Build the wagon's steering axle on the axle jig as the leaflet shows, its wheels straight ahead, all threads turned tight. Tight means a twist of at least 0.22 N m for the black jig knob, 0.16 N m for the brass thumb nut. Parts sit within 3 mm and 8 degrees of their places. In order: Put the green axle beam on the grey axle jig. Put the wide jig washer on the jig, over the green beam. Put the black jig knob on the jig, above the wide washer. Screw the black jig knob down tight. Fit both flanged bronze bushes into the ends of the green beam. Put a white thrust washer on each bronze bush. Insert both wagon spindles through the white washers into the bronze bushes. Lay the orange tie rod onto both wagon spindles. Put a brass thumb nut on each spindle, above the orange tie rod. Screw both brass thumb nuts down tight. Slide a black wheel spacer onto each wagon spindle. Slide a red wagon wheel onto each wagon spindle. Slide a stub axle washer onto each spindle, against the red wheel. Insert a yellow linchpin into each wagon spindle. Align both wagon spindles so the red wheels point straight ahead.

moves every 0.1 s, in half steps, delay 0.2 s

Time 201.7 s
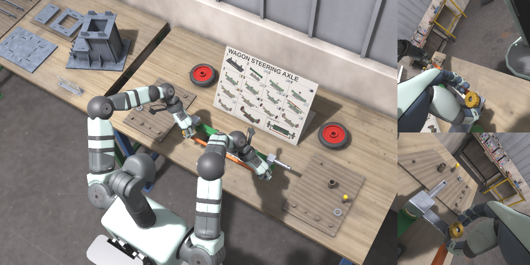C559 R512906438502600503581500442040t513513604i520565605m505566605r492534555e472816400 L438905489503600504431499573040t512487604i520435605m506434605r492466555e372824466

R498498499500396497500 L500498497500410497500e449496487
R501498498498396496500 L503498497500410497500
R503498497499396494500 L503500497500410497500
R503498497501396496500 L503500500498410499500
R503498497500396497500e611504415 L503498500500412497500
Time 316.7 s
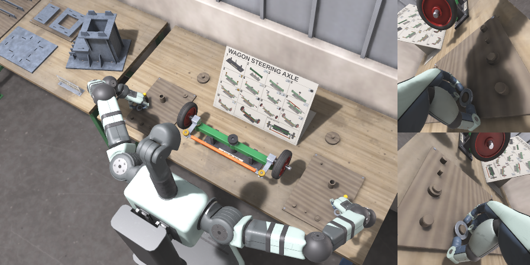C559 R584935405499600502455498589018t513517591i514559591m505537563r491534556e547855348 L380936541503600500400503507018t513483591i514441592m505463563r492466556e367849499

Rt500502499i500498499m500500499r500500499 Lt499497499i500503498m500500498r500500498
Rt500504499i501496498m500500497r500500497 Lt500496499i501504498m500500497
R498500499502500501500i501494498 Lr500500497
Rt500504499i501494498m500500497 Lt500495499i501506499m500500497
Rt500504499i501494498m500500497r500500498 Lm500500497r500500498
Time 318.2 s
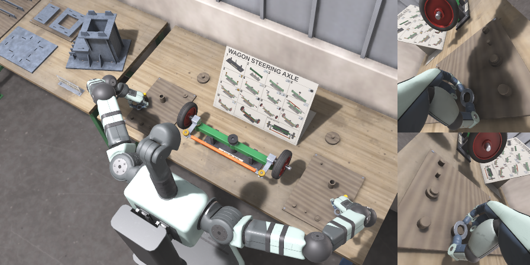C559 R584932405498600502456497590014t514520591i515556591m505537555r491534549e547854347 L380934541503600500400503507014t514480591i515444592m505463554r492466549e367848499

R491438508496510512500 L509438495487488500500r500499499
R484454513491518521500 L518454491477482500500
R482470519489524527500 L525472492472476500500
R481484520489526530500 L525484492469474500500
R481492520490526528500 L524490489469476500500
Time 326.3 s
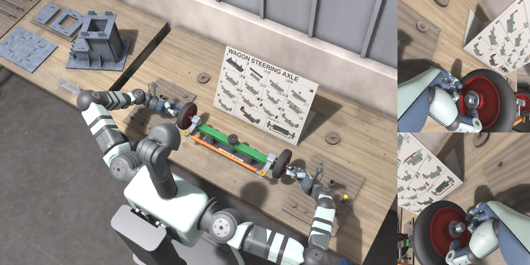C559 R539911443415502552535577554028t513511591i513568592m505538566r491534555e545867339 L432912516576493435454424454028t513489591i513433591m505464562r492466555e353848492

R517498485m500500499 L481498510
R509498492 L488498506
hold
hold
L505498494503498503500t500499500i500501500
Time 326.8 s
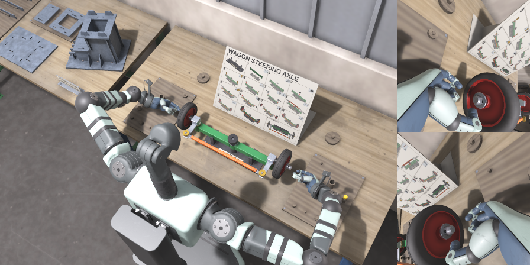C559 R544911439415502552535577554028t513511591i513568592m505536563r491534555e545868338 L427912519576493435454424454028t513489591i513433591m505464562r492466555e351850491

L510498490505494504500t500495500i500504500
L512496489503494505500t501492500i501507500
L510496488503494505500t501490500i501510500
L510498488503492505500t500497500i500501500
L510498488503492505500t500499499i500502499m500500498r500500498
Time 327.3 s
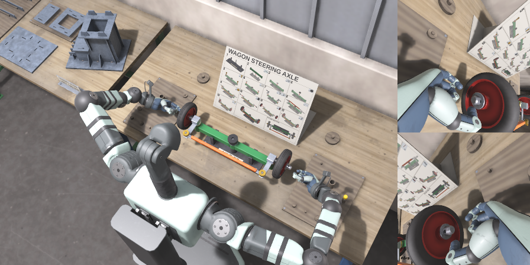C559 R544911439415502552535577554028t513511591i513568592m505537562r491534555e545868338 L429912518578496437457424452023t513486591i513436591m505464562r492466555e352846491

L510496488505494507500t499504500i500502500m500499500r500500501
L509496489506494505500t501500500i500505500r500500501
L506498492503496503500t501497500m500500501r500500501
Li500503500
L498500499t500496500
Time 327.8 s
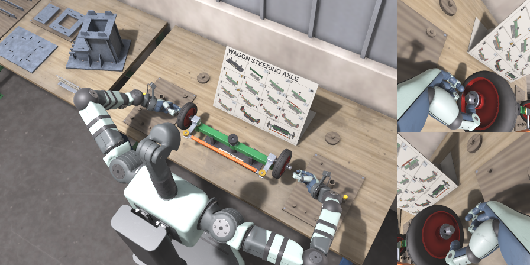C559 R544911439415502552535577554028t513511591i513568592m505537562r491534555e545868338 L432912516582503442464424446017t513483590i514442591m505463562r492466556e353841490

Lt500499500i500501500
Lt500498499i501503499m500500499r500500499
Lt500501500i500500501m500500501r500501500
L502498494t500501500i500501500r500501500
L510500490t500499501i499499501m500500501r500500501
L516500487t500498500i500499500
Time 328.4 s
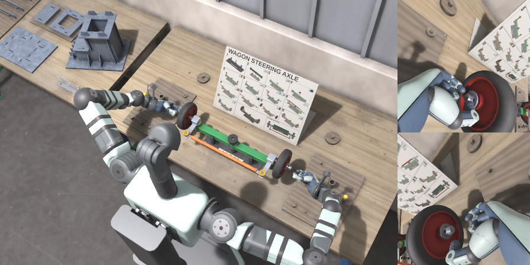C559 R544911439415502552535577554028t513511591i513568592m505537562r491534555e545868338 L432912515582503443465423446010t514478590i515446591m505464562r492466555e353840489

L517500485r500499500
L513498487
hold
hold
hold
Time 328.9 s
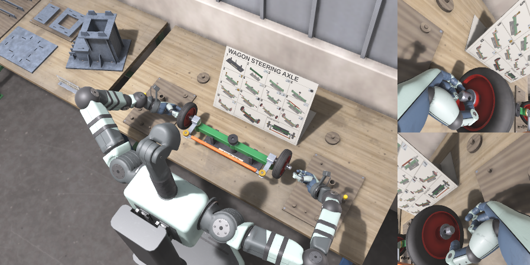C559 R544911439415502552535577554028t513511591i513568592m505537562r491534555e545868338 L435912513582503443465423446010t514477590i515444592m505464562r492466556e355840490

L500496497
L497496500
L491496505
L485496509
L480498512
L476498514
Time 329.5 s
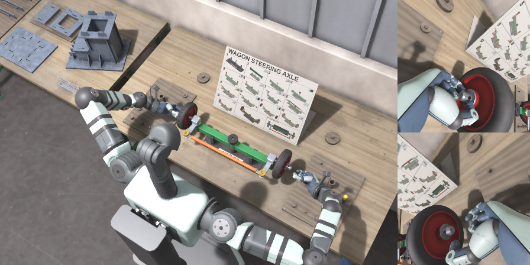C559 R544911439415502552535577554028t513511591i513568592m505537562r491534555e545868338 L435912513582503443465423446010t514477590i515444592m505464563r492466556e354840490

L475498515
L476498514
L480498512
L484498510
L489498504
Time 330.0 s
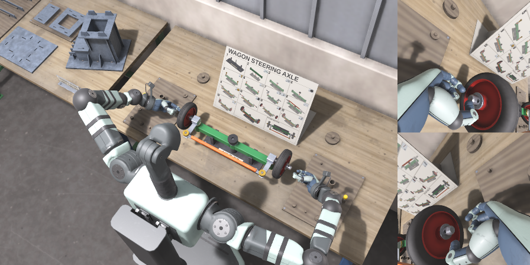C559 R544911439415502552535577554028t513511591i513568592m505537562r491534555e545868338 L429912517582503443465423446010t514477590i515444592m505464563r492466556e352841489

hold
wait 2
Lt500500501i500499501
L498500499t500506507i499493508m500499509
Lt500515513i501480513m499489528
Lt500527513i504472511m499463540
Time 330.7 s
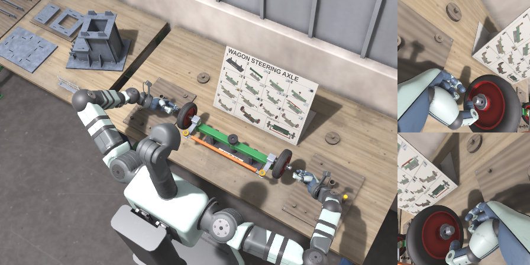C559 R544911439415502552535577554028t513511591i513568592m505537562r491534555e545868338 L427911519582503443465423446010t514477591i515444592m505464563r492466556e351841489

Lt500528507i503477505m500451533
Lt500518502i505486500m501456516
Lt498510498m501481503
Lm501490500
Li501499500
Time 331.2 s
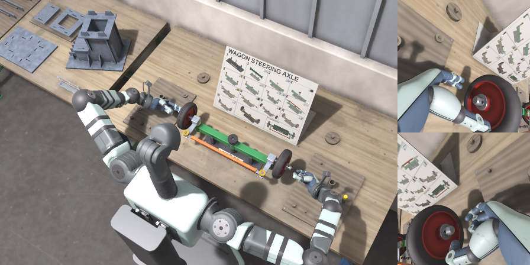C559 R544911439415502552535577554028t513511591i513568592m505537562r491534555e545868338 L427912519582503443465423446080t514507604i518412605m505416606r492466556e351841489

hold
Rt501498504i500504505m500500505 Lm500499499
Rt501491511i502511512m499506523
Rt501484513i502518512m499528539
Rt500481508i504516507m500547536
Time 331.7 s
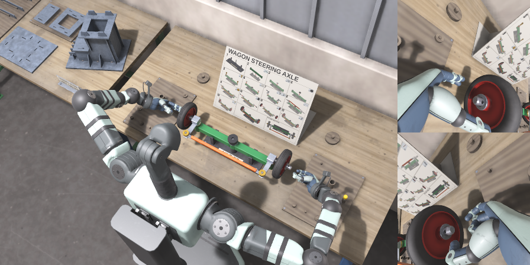C559 R544911439415502552535577554030t513510593i513570595m505536565r491534555e545868338 L427912519582503443465423446080t513510603i520412605m505411605r492466556e351841489

Rt501486503i505507502m501545521
Rt499493500i505503500m501531505
Rm501514500
Rt498499500
Rt499503501i500499501m500499500 Lt500498501i500501500m500501500
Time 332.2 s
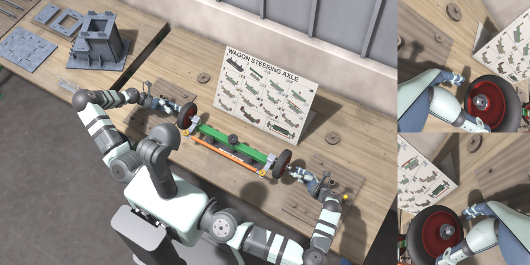C559 R544911439415502552535577554080t514490603i519588605m505586605r491534555e545868338 L427912519582503443465423446080t512510603i520412605m505411605r492466556e351841489

R514498489499498494500t499507501i500493501m500495500 L484496510505502504500t500491501i500504500m500505500
R539496475497496485500t500511501i500490501m500491500 L460494527512504507500t500488501i500507500m500508500
R554494469497492475500t500512500i500489500m500490500 L447494537521506509500t500486501i500508500m500510501
R552496470498490468500t500511500m500489500 L450496536527508514500t500488500i500507499m500511500
R546496473498490465500t500510500i500494499m500489500 L457496534530510517500t500488500i500507499m500511500
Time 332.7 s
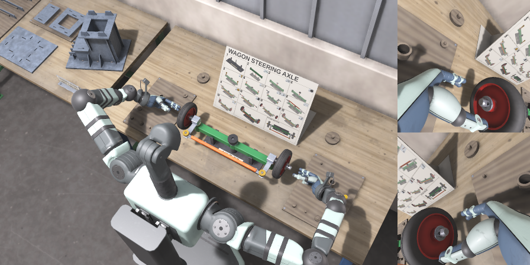C559 R549911436414508551539575554070t513498605i520580607m505582605r491534555e545868338 L422911522581509442467425442071t512501604i520419606m505417605r492466556e351840488

R543496476496490463500t500511500i500493500m500488500 L462496531533512516500t500488500i500509500m500512500
R540496476496490463500t500511500i500490500m500488500 L464496528533512516500t500488500i500510500m500511500
R539496477496488463500t500510500i500489500m500489500 L466496526533512516500t500496500i500511500m500512500
R538498479495490465500t500503500i500490500m500495500 L466496526530512517500t500497500i500510500m500505500
R536498481496490463500t500503500i500495500m500496500 L467498528532510518500t500498500i500505500m500505500
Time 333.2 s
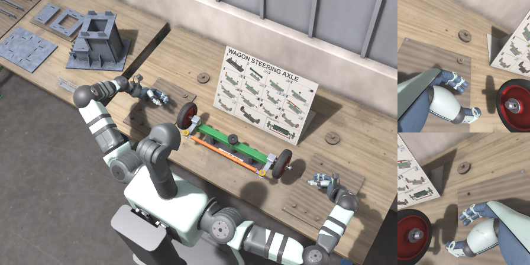C559 R561911430417537542556561557040t513514605i520568606m505565605r491534555e545865340 L411912531572537441471439426039t512484605i520432606m505433605r492466556e355834487

R538498479496490463500t500504499i500497499m500497499 L467498528533510516500t501500500i500501500m500501500
R538498479496490463500t501519495i499492498m500490497r500500498 L467498525533510516500t501486497i500506499m500508498r500500499
R538496479496490463500t500501500i500499500m500499500r500499500 L467498522531512515500t500499500i500502500m500501500r500501500
R535496479496490463500t501508498i500495499m500496499r500500499 L468498523530512517500t500492498i500505499m500504499r500500499
R535498479495490465500t499491502i501503501m500505502r500500501 L467498525532510518500t500505501i500498500m500498501r500500501
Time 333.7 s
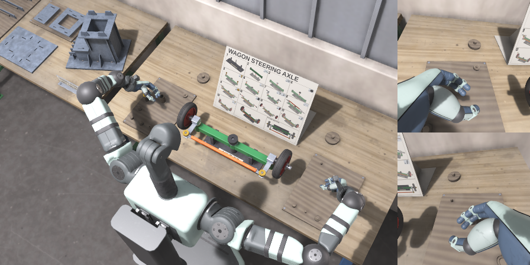C559 R572912424430563534567542561018t513526603i519557604m505556604r491534555e546863341 L402912539558564450471458414023t513478604i520441605m505442605r492466555e361828487

R535500479495490465500 L467500525533510516500
R536500478496490463500 L467500525533510516500
R536498478496490463500 L467500525533510516500
R536500478496490463500 L468500523532512518500
R535502479496490463500 L468502523530512517500
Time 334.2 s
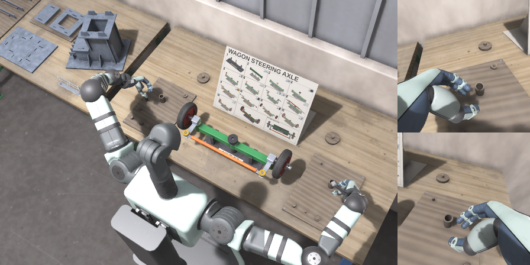C559 R583913419452584526572521566027t512519604i520559605m505559605r491534555e545864339 L393913546543584466467480408027t513480604i520440605m505441605r492466556e365824486

R532506482497490466500 L470508522529510516500
R528512481498492470500 L474516520528508513500
R519512487499494479500 L480514512519506508500
L491506505507502503500
L496500502
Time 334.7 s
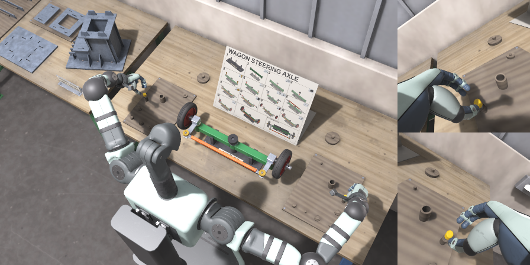C559 R593915414477595521569501572028t512519604i520559605m505560605r491534555e543868336 L385916553528595487461499408027t513481604i520440605m505441605r492466556e368824487

R498500499 L498500499500500500500
hold
hold
hold
R490514502 L505516497
R484528507498500499500 L511532493
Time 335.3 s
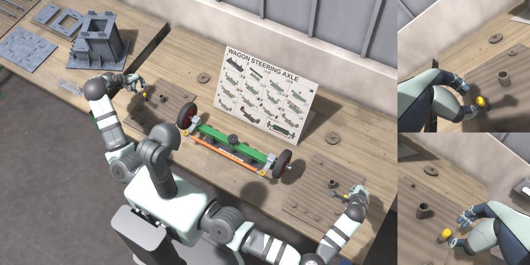C559 R593916414479596520569500572028t512519604i520559605m505560605r491534555e543869335 L384916553527596488460500408027t513481604i520440605m505441605r492466556e367824487

R485534509 L512538492
R489526507 L508528496
R493514502 L504516495
L500504497
hold
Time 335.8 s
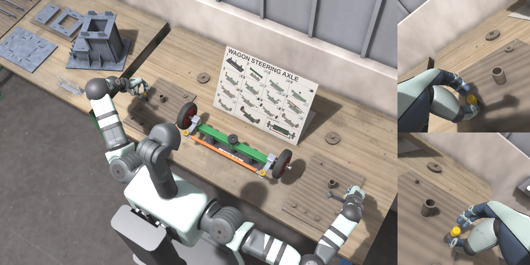C559 R591922416479596520569500572028t512519604i520559605m505560605r491534555e543870334 L387923552527596488460500408027t513481604i520440605m505441605r492466556e368827490

hold
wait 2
R500498500
hold
hold
R497498500
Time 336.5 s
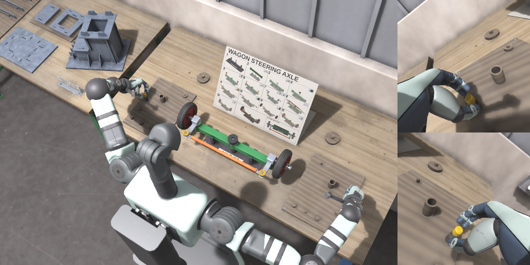C559 R591922416479596520569500572028t512519604i520559605m505560605r491534555e543870334 L387924552527596488460500408027t513481604i520440605m505441605r492466556e368828490

hold
hold
Rt501504500i500497500m500496500 Lt500496500i500502500m500504500
Rt501505500i500495500m500494500 Lt500495500i500504500m500505500
Rt500505500 Lt500495500m500505500
Rt500505500i500495500m500494500 Lt500495500i500504500m500505500
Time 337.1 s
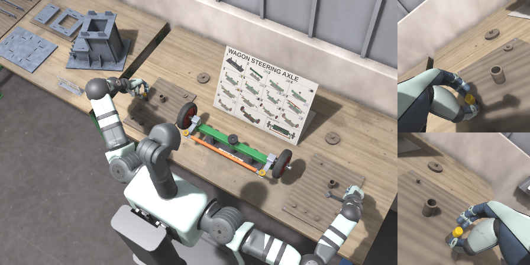C559 R591922416479596520569500572027t512519604i520559605m505559606r491534555e543870335 L387924552527596488460500408027t513480604i520440605m505441605r492466556e368828490

Rt500504500i500495500m500494500 Li500504500m500505500
Rt500504500i500495500m500494500 Lt500496500i500504500m500505500
Rt500504500i500495500m500494500 Lt500496500i500504500m500505500
Rt500499500i500495500m500499499 Lt500496500i500504500m500506500
Rt500499500i500495500 Lt499501500i500504501m500500499
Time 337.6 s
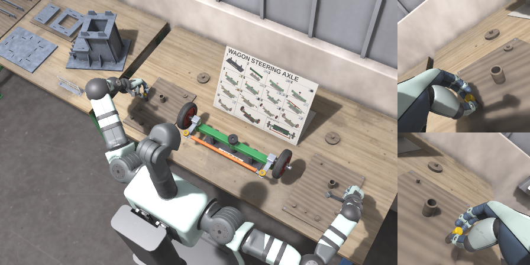C559 R591922416479596520569500572012t513526604i520551605m505550606r491534555e543870335 L387924552527596488460500408013t513474605i520447605m505449605r492466556e368828490

Ri499494500m500500499 Li500504500
Rt500503500i499497500m500498500 Li500505500m500499499
Rt501509498i499498499m500496499r500500499 Li500507500
Rt501511497i499498498m500495498r500500497 Lt500496499i500501499
Rt501512497i499497498 Lt501491498i499502498m500503499r500500498
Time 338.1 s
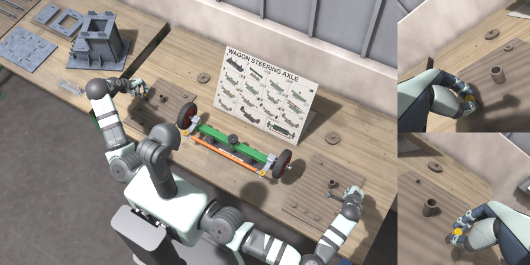C559 R591922416479596520569500572010t512524605i520546606m505549605r491534555e543870335 L387924552527596488460500408011t512475605i520452606m505450605r492466556e368828490

Rt501511497i499495498m499495498 Lt501490498
Rr500500498 Li499503499r500500497
Rr500500498 Lt501492497i499505498m500504498
Rr500500498 Lt501491497i499506498m499505498r500500498
Lr500500498
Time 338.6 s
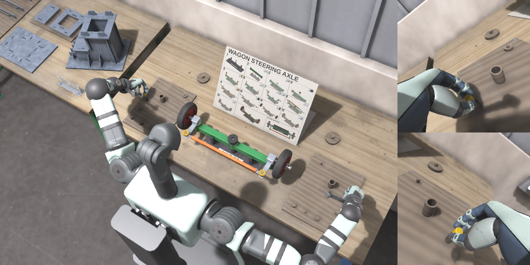C559 R591922416479596520569500572007t513527605i520546606m505549605r491534552e543870335 L387924552527596488460500408008t512472605i520452605m505450605r492466554e368828490

Rt500509497m500494497r500500498 Lr500500498
Lr500500498
R498496499 L498496499
R498490499r500501498 L498490499r500500498
R498480499 L498482499
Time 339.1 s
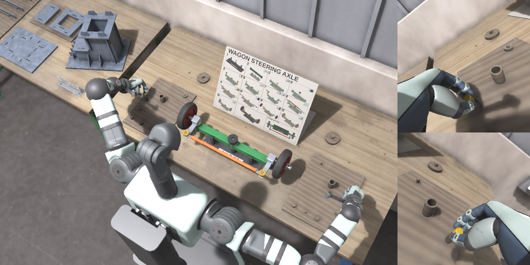C559 R591922416479596520569500572007t513527604i520546605m505548605r491534549e543870335 L387924552527596488460500408007t512472604i520453605m505450605r492466551e368828490

R498474499 L498474499
R496460499 L500458497r500499498
R494442501i499496498m500495498r500501499 L500440497
R476434511 L510426488
R447436527502500501500 L531424471
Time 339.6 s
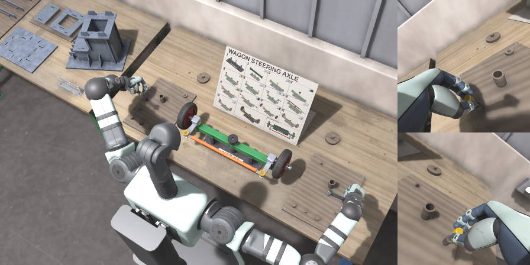C559 R591917416479596520569500572007t513527604i520546605m505548605r491535548e543869335 L387918552527596488460500408007t512472604i520453605m505450605r492466549e369824488

R426446540503500503500 L556436453500500497500r500499499
R415458547 L574454441
R410466551500498503500t500512496i498495498m500494497 L583468433
R407468551502498504500t500513496m500493497 L584474432497500497500
R407468551i498494498 L584476432e574464457
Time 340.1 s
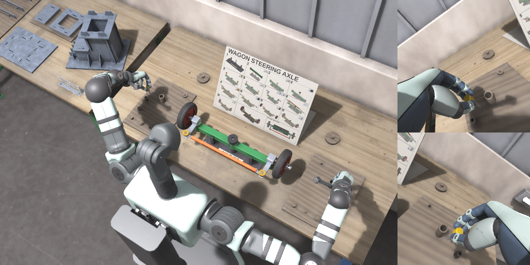C559 R577903424478595521569500572007t513527604i520546605m505549605r491536547e543866336 L398902544528595488460500408007t512472604i520453605m505450605r492464547e376810476

R408466549503500503500 L584476432498500496500e579468453
R411468549503500503500m500492496e511456534 L581476435e573474448
R415470544503500503500 L577476437498500496500e577480447
R424474539502500504500 L565478445t501490497m500506497e572486450
R441478532 L554484456e557492459
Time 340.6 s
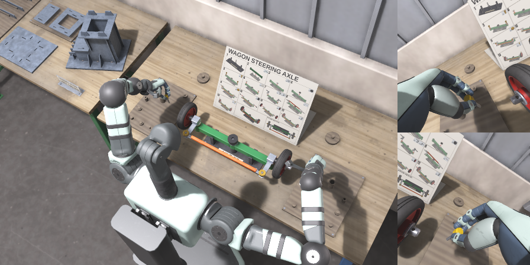C559 R553895437477595522569500573007t512528604i520546605m505549605r491536547e546856342 L421895526530595487460500408007t512472604i520453605m505450605r492464547e394801463

R460486521 L534488471t501491498m501505498e540498470
R480492509t500509497i499497498m500494497 L513494487498500499500
hold
Ri500497499
hold
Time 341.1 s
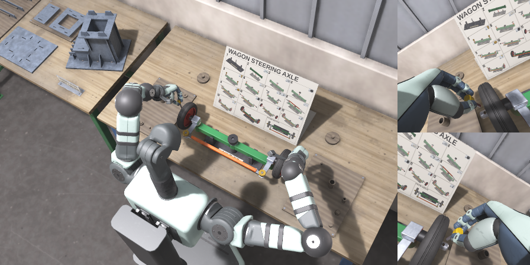C559 R540891444475594522569501572007t512527604i520546605m505548605r491536547e546847350 L433891517531594486460500408007t513472604i520453605m505450605r492464547e407798453

hold
hold
L496500499
hold
hold
hold
